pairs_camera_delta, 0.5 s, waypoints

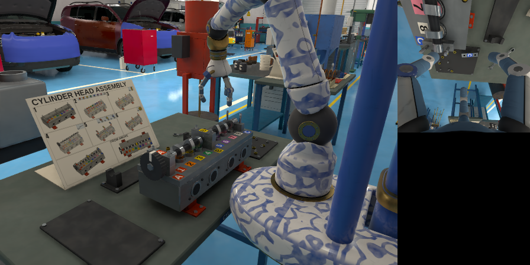R 78 -130 1095, 6 88 48, -51 -38 77, 102, tips 0 -59 147, 51 30 147, -51 29 147. Base. Camera 507, 2 -93 -37

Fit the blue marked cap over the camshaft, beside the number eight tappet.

position x=+22 y=+26 z=+112 rotation rx=-2.6 ry=-3.0 rz=+1.4 grip=-1 thumb thumb_x=+0 thumb_y=+0 thumb_z=+0 index index_x=+0 index_y=+0 index_z=+0 middle middle_x=+0 middle_y=+0 middle_z=+0 | base forward=+0 left=+0 turn_left=+0.0
